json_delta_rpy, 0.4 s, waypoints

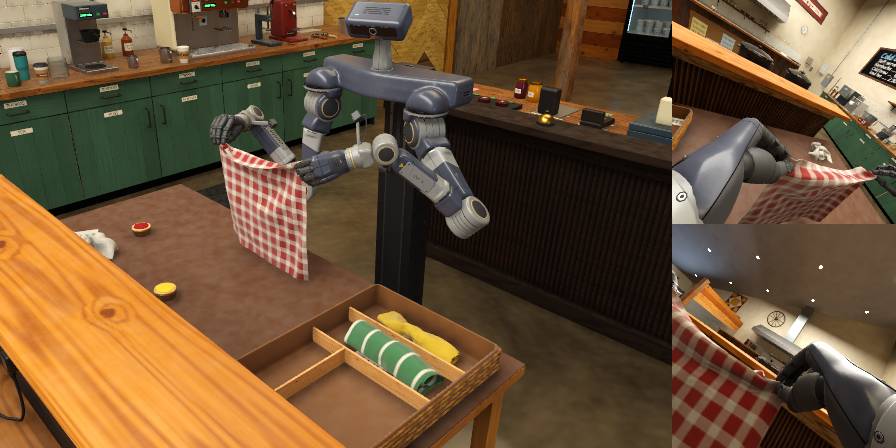R 435 -296 355, 76 37 -53, 48 23 85, 0, tips 15 43 122, 20 57 125, 4 54 125, -13 50 122, -27 52 110. L 451 72 381, 5 -92 -38, -100 -5 -1, 0, tips 15 -41 125, 19 -55 127, 4 -49 126, -13 -47 122, -28 -49 109. Base. Camera 1497 1201 964, -65 -62 -44, -69 72 0

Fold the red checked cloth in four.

{"right": {"position": {"x": 30.7, "y": -1.0, "z": -30.9}, "rotation": {"roll": 0.1, "pitch": -0.4, "yaw": 0.3}, "thumb": {"thumb_x": 3.6, "thumb_y": 21.6, "thumb_z": -10.4}, "index": {"index_x": 0.0, "index_y": -15.3, "index_z": -6.1}, "middle": {"middle_x": 0.3, "middle_y": -6.6, "middle_z": -3.1}, "ring": {"ring_x": 0.0, "ring_y": 0.4, "ring_z": 0.0}, "little": {"little_x": 0.1, "little_y": 0.0, "little_z": 0.0}}, "left": {"position": {"x": 30.4, "y": -0.5, "z": -30.5}, "rotation": {"roll": 3.5, "pitch": -5.5, "yaw": -3.2}, "thumb": {"thumb_x": 2.5, "thumb_y": -26.4, "thumb_z": -11.4}, "index": {"index_x": 0.8, "index_y": 16.9, "index_z": -6.5}, "middle": {"middle_x": 0.9, "middle_y": 8.2, "middle_z": -4.0}, "ring": {"ring_x": 0.1, "ring_y": -0.4, "ring_z": -0.1}, "little": {"little_x": -0.1, "little_y": 0.0, "little_z": 0.0}}, "base": {"forward": -0.1, "left": -0.3, "turn_left": 0.0}}
